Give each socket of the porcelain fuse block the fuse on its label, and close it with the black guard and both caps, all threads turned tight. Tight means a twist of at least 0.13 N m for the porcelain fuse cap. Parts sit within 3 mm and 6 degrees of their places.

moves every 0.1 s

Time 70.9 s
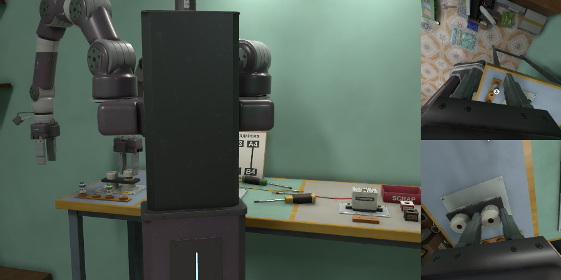C509 R427590631500600500586500448041e466482603 L364573602500600499516501599055e388453582

R501500499500555501500
R501500499499555501500
R501500499499555501500
R501500499500555501500
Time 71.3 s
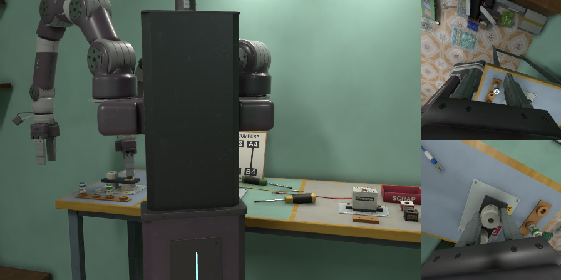C509 R427590631500600500519500402041e466482603 L364573602500600499516501599055e388453582

R501500500499554501500
R501500500499555501500
R501500500500555501500
R501500500499555501500
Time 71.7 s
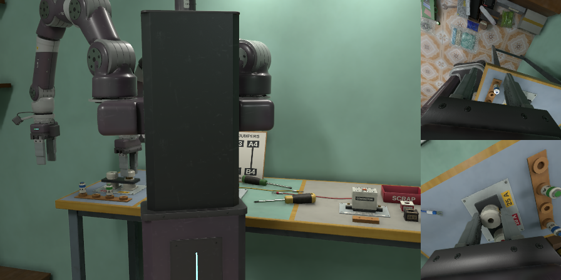C509 R427590631500600500440500420041e466482603 L364573601500600499516501599055e388453582

R501500500499555501500
R501500500499555501500
R501500500499555501500
R501500500499555501500
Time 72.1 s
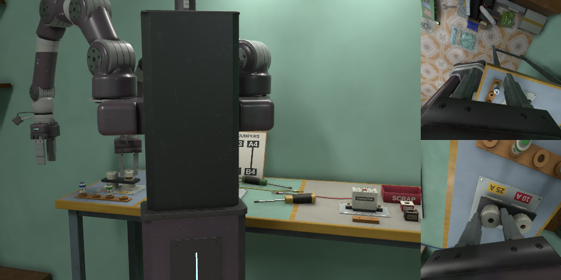C509 R427590631500600500400500491041e466482603 L364573601500600499516501599055e388453582

R501500500500555501500
R501500500500554501500
R501500500500554501500
R501500500500555501500
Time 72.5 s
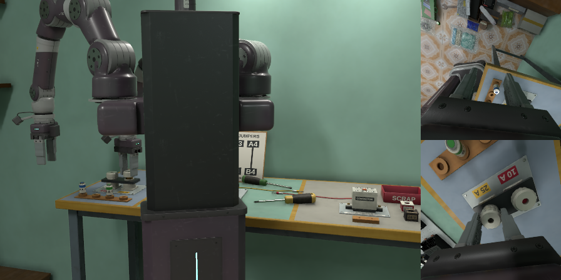C509 R427590631500600500426500567041e466482603 L364573602500600499516501599055e388453582

R501500500500555501500
R501499500500555501500
R501499500500555501500
R501499500500555501500
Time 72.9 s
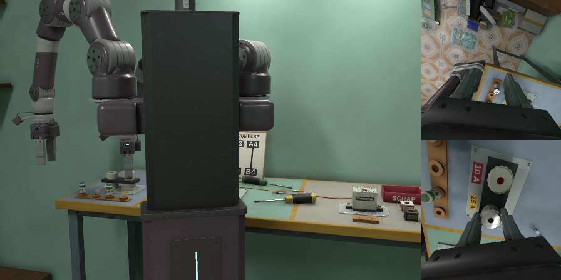C509 R427591631500600499500501600041e466483603 L364573602500600499516501599055e388453582

R501499500500551501500
R501499500500532501500
hold
hold
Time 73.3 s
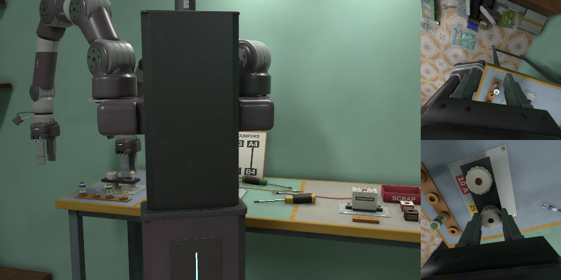C509 R427591631500600499538501592041e466483603 L364573602500600499516501599055e388453582

hold
R501499500501476501510
R501499500501453501509
R501499499500445500500
